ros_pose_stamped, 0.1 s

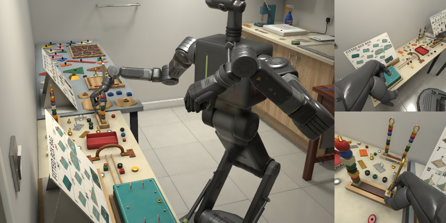R 240 -640 41, 16 36 -92, 89 -45 -2, 6, tips 15 31 124, 16 59 125, 7 45 63, -10 42 56, -22 42 51. L 429 201 375, -27 -28 -92, -76 65 2, 29, tips 15 -16 124, 15 -78 125, 6 -44 74, -10 -41 66, -22 -39 59. Base. Camera 1232 872 826, -64 -65 -41, -71 70 1
right_pose: {position: {x: 0.2404, y: -0.6397, z: 0.0407}, orientation: {x: -0.835, y: -0.512, z: -0.167, w: 0.112}}
right_gripper: {position: 0.0062}
right_thumb: {thumb_x: 0.0152, thumb_y: 0.0308, thumb_z: 0.1242}
right_index: {index_x: 0.0156, index_y: 0.0592, index_z: 0.1255}
right_middle: {middle_x: 0.0069, middle_y: 0.0448, middle_z: 0.0632}
right_ring: {ring_x: -0.0105, ring_y: 0.0423, ring_z: 0.0559}
right_little: {little_x: -0.0221, little_y: 0.0422, little_z: 0.0507}
left_pose: {position: {x: 0.4289, y: 0.2012, z: 0.3755}, orientation: {x: 0.410, y: -0.890, z: 0.072, w: 0.186}}
left_gripper: {position: 0.0293}
left_thumb: {thumb_x: 0.0150, thumb_y: -0.0163, thumb_z: 0.1244}
left_index: {index_x: 0.0149, index_y: -0.0776, index_z: 0.1253}
left_middle: {middle_x: 0.0062, middle_y: -0.0436, middle_z: 0.0741}
left_ring: {ring_x: -0.0100, ring_y: -0.0407, ring_z: 0.0656}
left_little: {little_x: -0.0217, little_y: -0.0386, little_z: 0.0593}
base: {forward: 0.0000, left: 0.0000, turn_left: 0.000}

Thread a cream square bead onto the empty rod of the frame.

right_gripper: {position: 0.0075}
right_thumb: {thumb_x: 0.0152, thumb_y: 0.0292, thumb_z: 0.1242}
right_index: {index_x: 0.0156, index_y: 0.0602, index_z: 0.1255}
right_middle: {middle_x: 0.0068, middle_y: 0.0442, middle_z: 0.0637}
right_ring: {ring_x: -0.0107, ring_y: 0.0425, ring_z: 0.0558}
right_little: {little_x: -0.0216, little_y: 0.0418, little_z: 0.0510}
left_pose: {position: {x: 0.4289, y: 0.2013, z: 0.3755}, orientation: {x: 0.410, y: -0.890, z: 0.072, w: 0.186}}
left_gripper: {position: 0.0295}
left_thumb: {thumb_x: 0.0151, thumb_y: -0.0159, thumb_z: 0.1244}
left_index: {index_x: 0.0150, index_y: -0.0775, index_z: 0.1253}
left_middle: {middle_x: 0.0061, middle_y: -0.0435, middle_z: 0.0737}
left_ring: {ring_x: -0.0100, ring_y: -0.0406, ring_z: 0.0652}
left_little: {little_x: -0.0215, little_y: -0.0386, little_z: 0.0593}
